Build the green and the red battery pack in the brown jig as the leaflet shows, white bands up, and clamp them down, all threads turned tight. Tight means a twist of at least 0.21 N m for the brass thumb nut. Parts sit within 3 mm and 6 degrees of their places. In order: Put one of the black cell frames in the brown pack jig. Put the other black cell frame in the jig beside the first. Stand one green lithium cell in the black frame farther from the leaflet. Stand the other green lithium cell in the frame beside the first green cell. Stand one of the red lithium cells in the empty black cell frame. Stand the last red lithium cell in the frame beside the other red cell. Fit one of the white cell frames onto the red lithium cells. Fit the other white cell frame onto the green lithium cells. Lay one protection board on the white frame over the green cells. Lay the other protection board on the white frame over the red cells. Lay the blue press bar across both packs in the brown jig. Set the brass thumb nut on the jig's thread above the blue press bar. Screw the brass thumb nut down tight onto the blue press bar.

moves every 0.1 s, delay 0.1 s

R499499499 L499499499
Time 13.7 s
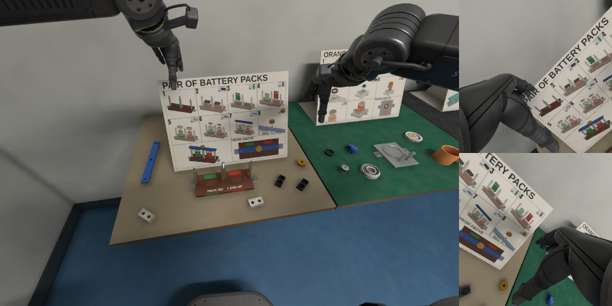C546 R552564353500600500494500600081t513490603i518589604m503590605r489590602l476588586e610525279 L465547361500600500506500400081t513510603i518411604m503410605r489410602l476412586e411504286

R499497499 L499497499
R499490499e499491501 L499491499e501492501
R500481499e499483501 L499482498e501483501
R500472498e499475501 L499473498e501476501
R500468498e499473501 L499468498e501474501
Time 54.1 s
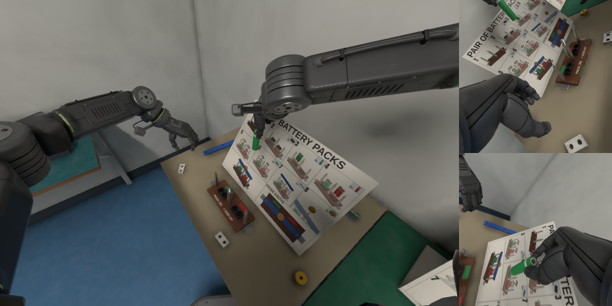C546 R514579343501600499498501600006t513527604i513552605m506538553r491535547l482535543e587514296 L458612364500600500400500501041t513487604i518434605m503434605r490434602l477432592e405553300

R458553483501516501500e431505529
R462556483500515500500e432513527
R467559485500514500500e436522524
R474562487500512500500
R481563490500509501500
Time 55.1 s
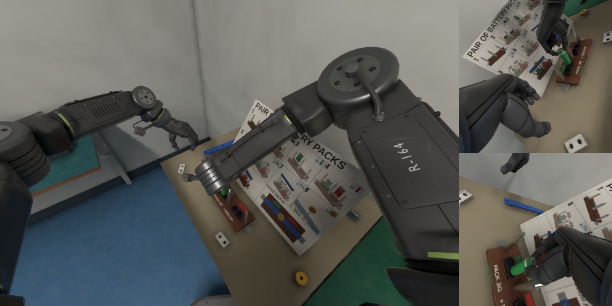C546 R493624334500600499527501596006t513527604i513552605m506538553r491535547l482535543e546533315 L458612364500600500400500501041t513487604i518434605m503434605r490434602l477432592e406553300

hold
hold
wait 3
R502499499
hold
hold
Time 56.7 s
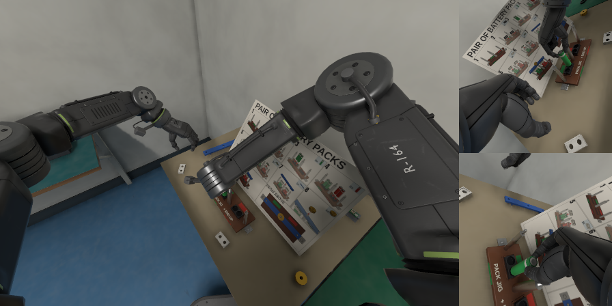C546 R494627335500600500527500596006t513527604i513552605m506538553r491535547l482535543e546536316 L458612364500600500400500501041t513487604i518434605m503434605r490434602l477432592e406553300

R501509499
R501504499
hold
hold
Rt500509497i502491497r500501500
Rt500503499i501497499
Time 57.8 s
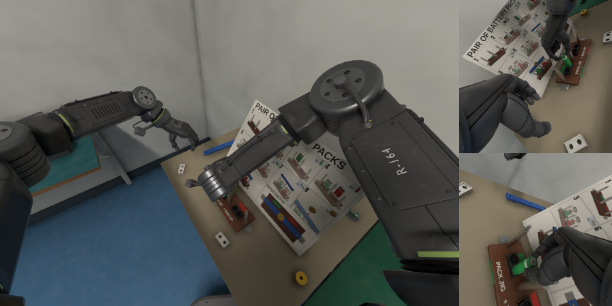C546 R494630335500600500527500596009t512525604i513555605m506538553r492535547l482535543e545538316 L458612364500600500400500501041t513487604i518434605m503434605r490434602l477432592e406553300

Ri500502500
Rt500498500m500499503r500500502l500499502
Rt500498500i500501500m500500505r500499505l500499504
R501496499i500501500m500500505r500499504
R501482499m500500502
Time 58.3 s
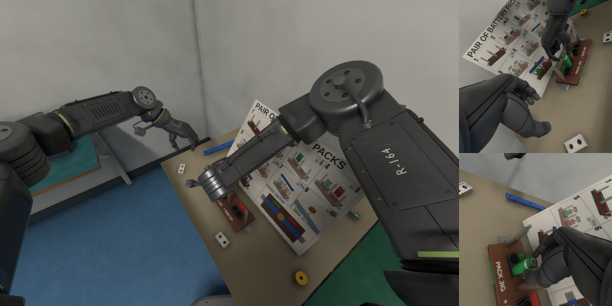C546 R494630335500600500527500596014t512521604i513558605m506537557r492534551l482534545e545538316 L458612364500600500400500501041t513487604i518434605m503434605r490434602l477432592e406553300

R503466500t500498500i500502500m500500502r500500502l501499503e510475495
R508450503500498500500e520462491
R515441506500496500500m500500502r500500502e530456486
R524438510500494500500r500500502l500500501e542456482
R532440513500492500500m499500502l500500501e551461478
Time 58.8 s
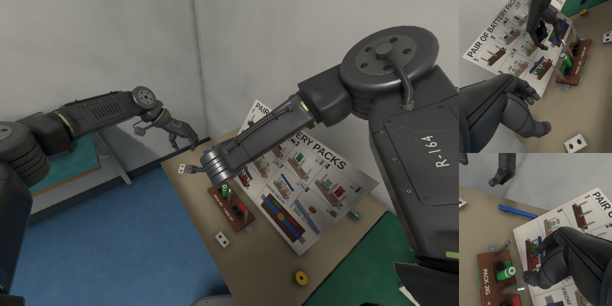C546 R498610337500600501523499597017t512519604i513560605m506537560r492533554l482533549e555523312 L458612364500600500400500501041t513487604i518434605m503434605r490434602l477432592e406553300

R539444516500490500500e557468475
R544448519500490500500m500500502r500500501e560475472
R548453521500489500500e561483469
R550457522500489500500e563497470
R552460523500489500500e562508470
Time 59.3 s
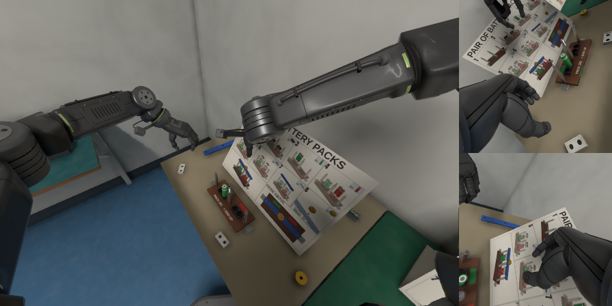C546 R516589345500600500508500600017t512519604i513560605m505537562r492533555l482533550e580513300 L458612364500600500400500501041t513487604i518434605m503434605r490434602l477432592e405553300

R553461524500489500500
R554463524500489500500
R554463524500489500500e543519473
R556470525500487499500
R558481525501485499500
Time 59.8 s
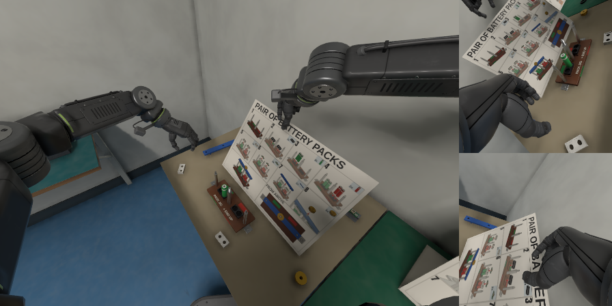C546 R536574355499600500493500600017t512519604i513560605m505537562r492533555l482533550e598517289 L458612364500600500400500501041t513487604i518434605m503434605r490434602l477432592e405553300

R559499525501483499500
R558516524501481500500
R554532522500481500500
R549543519501481500500
R542551517501484499500e507526501
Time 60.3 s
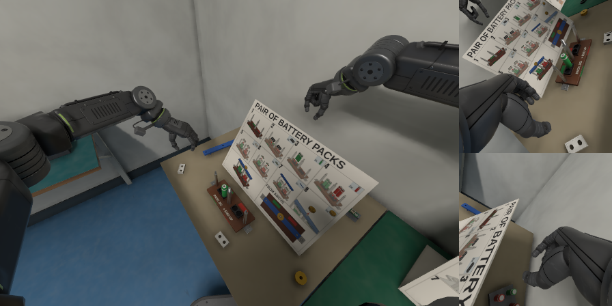C546 R562580366499600499465500594017t512519604i513560605m505537562r492533555l482533550e612532281 L458612364500600500400500500041t513487604i518434605m503434605r490434602l477432592e405553300

R536556515501486499500e502524506
R529560513501489499500e498522510
R523563511501491499500
R517565508501493499500
R513566506501494499500
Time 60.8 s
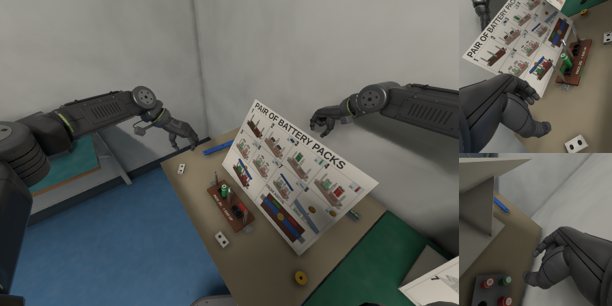C546 R575606372499600500450500587017t512519604i513560605m505537562r492533555l482533550e612543284 L458612364500600500400500500041t513487604i518434605m503434605r490434602l477432592e405553300

R507560504
R503550502
R500532500
hold
hold
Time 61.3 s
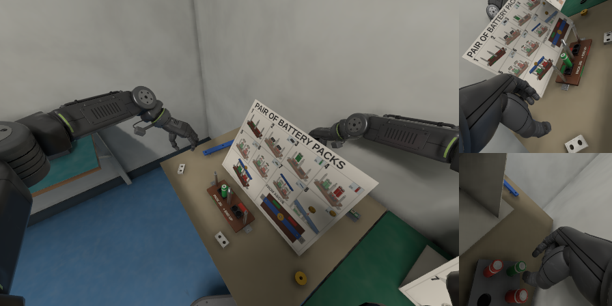C546 R578625374500600500447500585017t512519604i513560605m505537562r492533555l482533550e609552288 L458612364500600500400500501041t513487604i518434605m503434605r490434602l477432592e405553300

R498499498500500500500
R498499498
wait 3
R498499498
hold
R498499499
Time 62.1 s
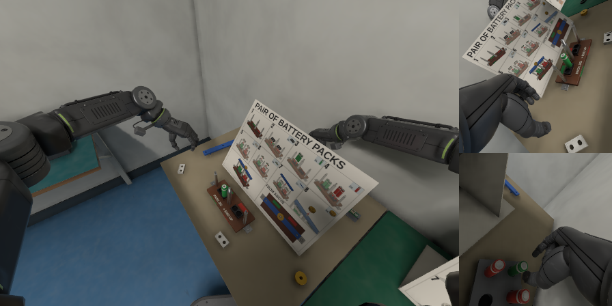C546 R577625373499600500447500585017t512519604i513560605m505537562r492533555l482533550e609552288 L458612364500600500400500501041t513487604i518434605m503434605r490434602l477432592e405553300

hold
hold
hold
R499506498
R499513499e495505506
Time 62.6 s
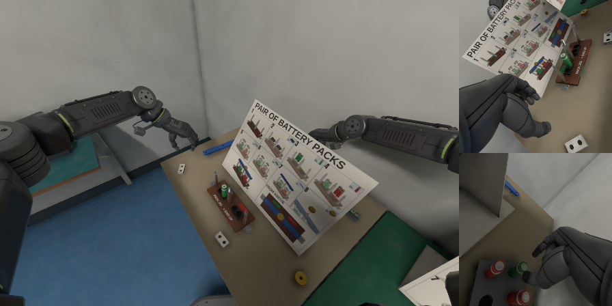C546 R577626373500600500447500585017t512519604i513560605m505537562r492533555l482533550e609552288 L458612364500600500400500501041t513487604i518434605m503434605r490434602l477432592e405553300

R499518499e494506506
R499517499
R499512498
hold
hold
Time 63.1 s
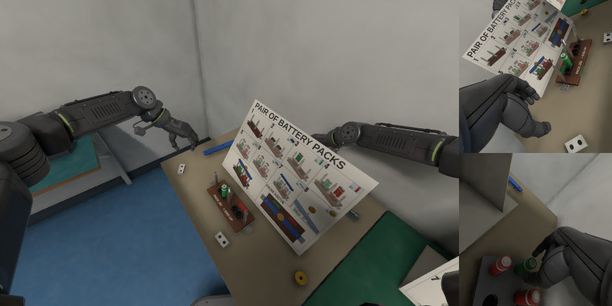C546 R577632373499600500447500585017t512519604i513560605m505537562r492533555l482533550e608554290 L458612364500600500400500501041t513487604i518434605m503434605r490434602l477432592e405553300

Rt501502500i500498500
R499499499t500507500i500492500
Rt500501500i500498500
Rt501506499i501494499m500500499r500500499l500500499
Rt500502500i500496500m499500500r500501500l500500501
Rl500500501
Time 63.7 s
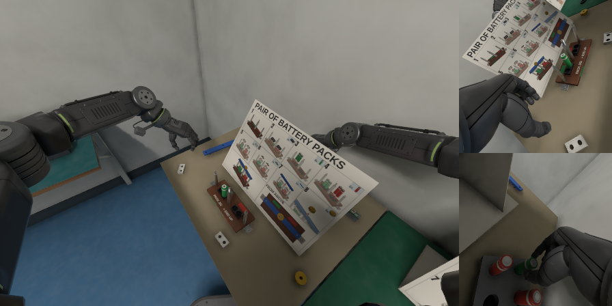C546 R577632373500600500447500585009t513524604i513554605m505537562r492533555l482533549e608555290 L458612364500600500400500501041t513487604i518434605m503434605r490434602l477432592e405553300

Rt500498500i500501500m500500501
Rt501504499i501496498m500500499r500500499l500500499
Rt501509498i501491497m500500497r500500497l501500498
Rt501513497i502487496
R499496499m500500497r500500498l501500498
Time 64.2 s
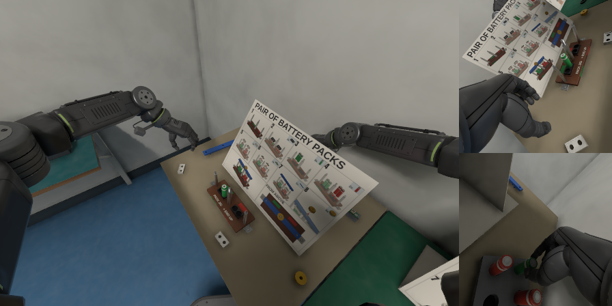C546 R577632373500600500447500585007t513525604i513552604m505537561r492534554l482533549e608555290 L458612364500600500400500501041t513487604i518434605m503434605r490434602l477432592e405553300

R499482499i502489497m500500497r500500498l500500498
R499466499r500500498l500500498
R497448499i501489496m500500497r500500498l500500498
R494438499e505475493
R489432500500499500500m500500498r500500498l500501498e502472495
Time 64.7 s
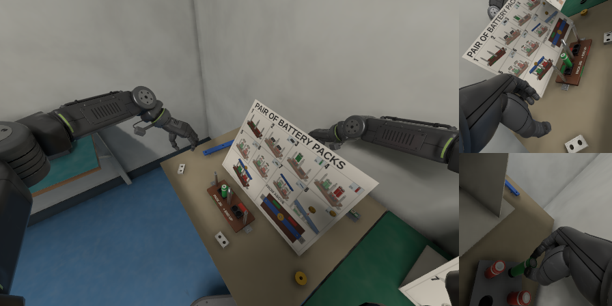C546 R576621374500600500447499585006t513525604i514551605m505537556r492534551l482533546e610548287 L458612364500600500400500501041t513487604i518434605m503434605r490434602l477432592e405553300

R485431501m500500498r500500498e499473498
R482431502e496474501
R480432501m500501498r500501498l500501499e493474504
R478433500500501500500
R475434497500503500500
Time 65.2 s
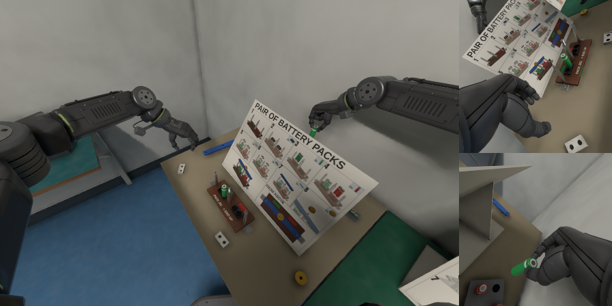C546 R570592375500600500447499585007t513525604i513551605m505538553r492535548l482534544e609537286 L458612364500600500400500501041t513487604i518434605m503434605r490434602l477432592e405553300

R470437494500508500500
R465441490499514500500r499501499l500501499e487467502
R462449486499519500500e485464501
R460456483500522500500
R459465482500523500500
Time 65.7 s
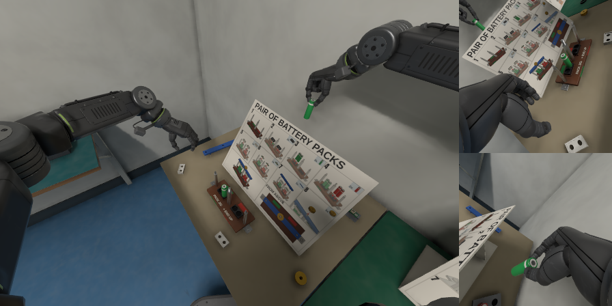C546 R558569372500600500459500591007t513525604i513551605m505538553r491536547l482535543e606526286 L458612364500600500400500501041t513487604i518434605m503434605r490434602l477432592e405553300

R458473481500524500500
R456482481500524500500
R452491481500524500500e466470511
R448503480500523500500e459472515
R444515479500523500500e453476519
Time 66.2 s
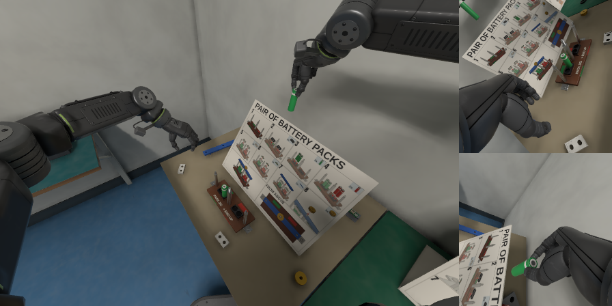C546 R538559364500600500496500600007t513525604i513551605m505538553r491536547l482535543e593510289 L458612364500600500400500501041t513487604i518434605m503434605r490434602l477432592e405553300

R443526479500521500500e448482522
R444533480500520500500
R447538480500519501500
R451542479500518501500
R455546478500517501500e444508524
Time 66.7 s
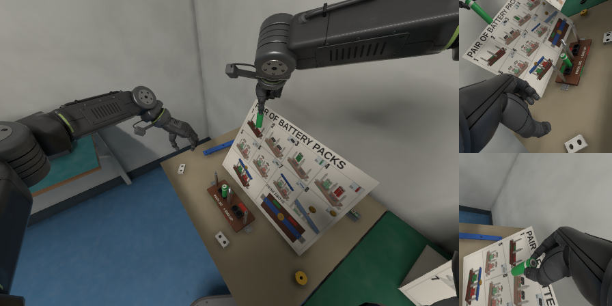C546 R517569357501600500524500597007t513525604i513551605m505538553r491536547l482535543e575505296 L458612364500600500400500501041t513487604i518434605m503434605r490434602l477432592e405553300

R460550478500516500500e445513522
R465553477500515500500e447518521
R469556477500514501500e450525520
R472557477500513501500e453529518
R474559478500512501500e454534516
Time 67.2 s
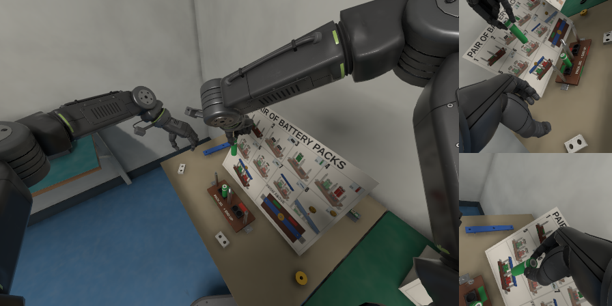C546 R499593347500600500548500588007t513525604i513551605m505538553r491536547l482535543e549513307 L458612364500600500400500501041t513487604i518434605m503434605r490434602l477432592e406553300

R478560480500510500500e459540515
R482561483500509500500e470551517
R488556488e486558518
R494548493500503501500e493552514
R499531496e499533508
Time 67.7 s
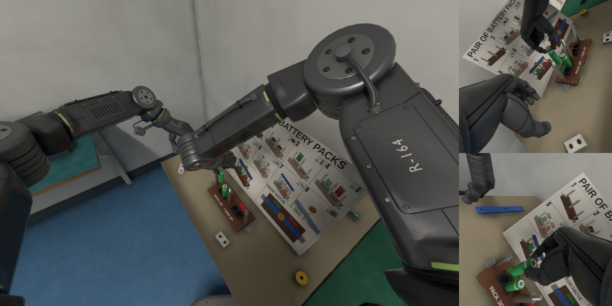C546 R490619340501600499559500581007t513525604i513551605m505538553r491536547l482535543e537533314 L458612364500600500400500500041t513487604i518434605m503434605r490434602l477432592e406553300

R501515498e498516503
Re499505501
R501499499501500500500
R501499499
hold
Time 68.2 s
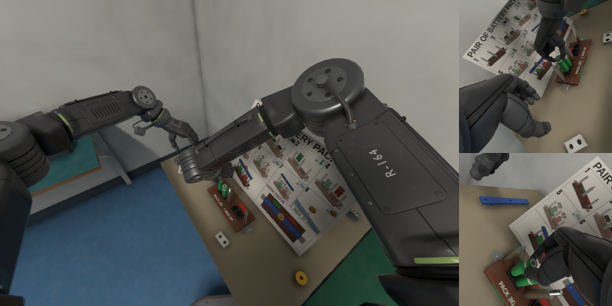C546 R490625340500600500560500580007t513525604i513551605m505538553r491536547l482535543e537537315 L458612364500600500400500501041t513487604i518434605m503434605r490434602l477432592e406553300

hold
R502501498
R503503497
R503505498
R502507499
R501510499e501512502
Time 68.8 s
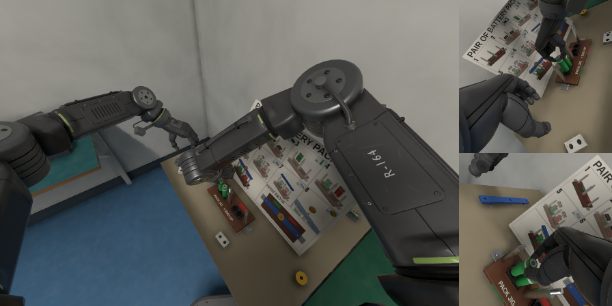C546 R490626339500600500560500580007t513525604i513551605m505538553r491536547l482535543e537537315 L458612364500600500400500501041t513487604i518434605m503434605r490434602l477432592e406553300

R501512499e503517503
R501509499e502513502
hold
hold
hold
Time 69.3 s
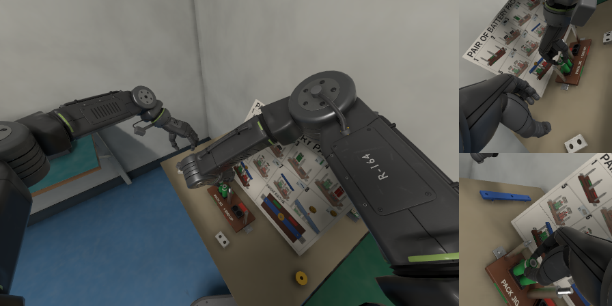C546 R490629339500600500560500580007t513525604i513551605m505538553r491536547l482535543e537541316 L458612364500600500400500501041t513487604i518434605m503434605r490434602l477432592e405553300

hold
hold
R502500499
R503500499
Rt501513496i501490497
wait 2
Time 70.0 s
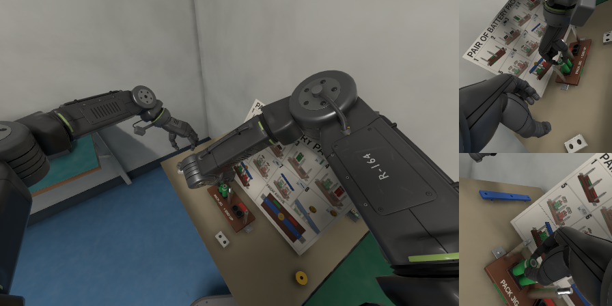C546 R491629340500600500560500580007t512526604i513551605m505538553r491536547l482535543e537541316 L458612364500600500400500501041t513487604i518434605m503434605r490434602l477432592e406553300

Rt501510497i501491497
Rt501503499i501496499
Rt500499500i500501500
Rt500499500
Rt500498500i500502500
Rt500498500i500502500
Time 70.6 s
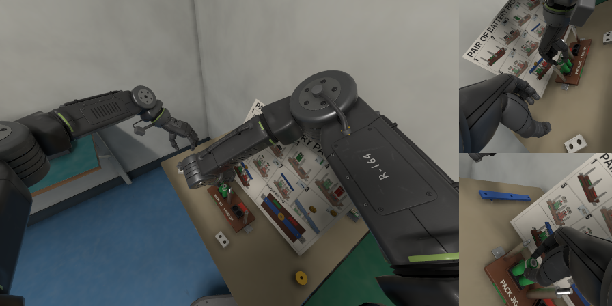C546 R491629340500600500560500580009t512524604i513553605m505538553r491536547l482535543e538541316 L458612364500600500400500501041t513487604i518434605m503434605r490434602l477432592e406553300

Rt500497500i500503500
hold
Ri500502500
Ri499502500m500499504r500498502l500500502
R501498499m500500505r500498505l500498504
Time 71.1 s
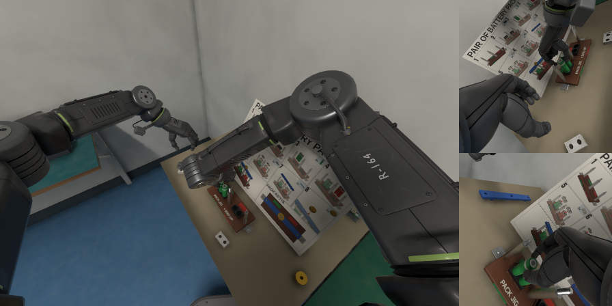C546 R491629340500600500560500580014t512521604i513557605m505538554r491535547l482535543e537541316 L458612364500600500400500501041t513487604i518434605m503434605r490434602l477432592e406553300

R502485500i500501500m500500505r500499504l501497504e500485498
R503469501500499500500t500498500i500502500m500500504r500500506l501499504e502469495
R510453504500494500500m500500502l500500502e508447489
R518444508500489500500m500500502l500500502e522442486
R528442512500483500500m500500502e540449486
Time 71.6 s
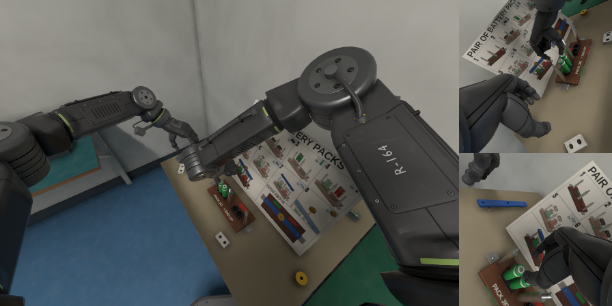C546 R493617341500600501555500583017t512519604i512560605m505537559r491534555l482533549e540527313 L458612364500600500400500501041t513487604i518434605m503434605r490434602l477432592e406553300

R534443515500480500500r500500501e557461486
R541447516499479500500m500500502l500500501
R545451516499479500500
R548453515500478500500
R549455515500478500500m500500501
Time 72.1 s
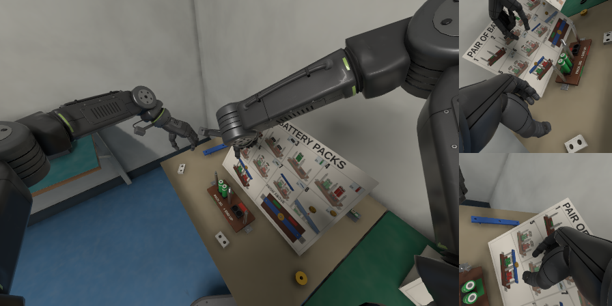C546 R510594348500600500527500596017t512519604i512560605m505537562r491534556l482533550e567513305 L458612364500600500400500501041t513487604i518434605m503434605r490434602l477432592e405553300

R550456514500479500500l501500500e574505471
R551457514500479500500e570512470
R552457515500479500500
R552459515501478499500
R550466514501478499500
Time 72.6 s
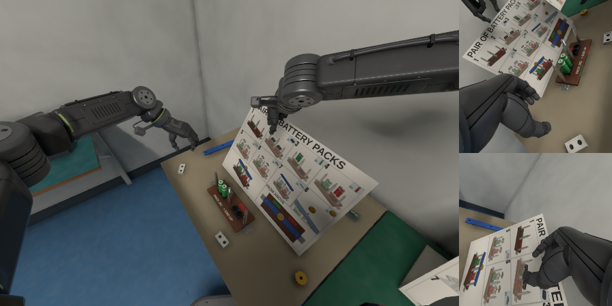C546 R531576355499600500496500600017t512519604i512560605m505537562r491534556l482533550e595516291 L458612364500600500400500501041t513487604i518434605m503434605r490434602l477432592e405553300

R548476512501477499500
R546490510500477500500
R544502509500476500500
R541515507500476500500
R538523506500476500500
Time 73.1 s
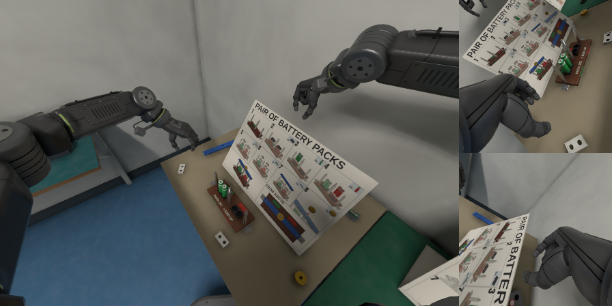C546 R550572359499600500462500593017t512519604i512560605m505537562r491534556l482533550e609526281 L458612364500600500400500501041t513487604i518434605m503434605r490434602l477432592e405553300

R536532504500476499500e513525493
R535537504501476499500e510525496
R533545504501477499500e507525499
R531553504501478500500e504527504
R526559503500481500500e500527509
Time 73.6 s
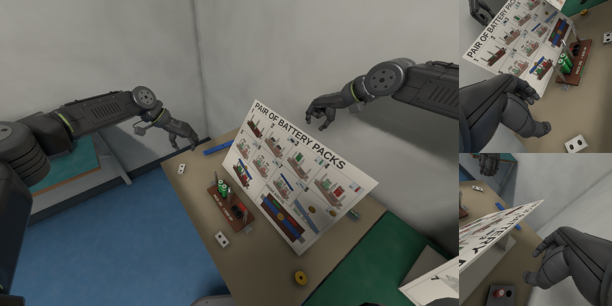C546 R565589362500600500433500574017t512519604i512560605m505537562r491534556l482533550e614537279 L458612364500600500400500500041t513487604i518434605m503434605r490434602l477432592e405553300

R521563503501484500500e497525512
R516565502501487499500
R512565501501489499500
R508559500
R504550499500496500500
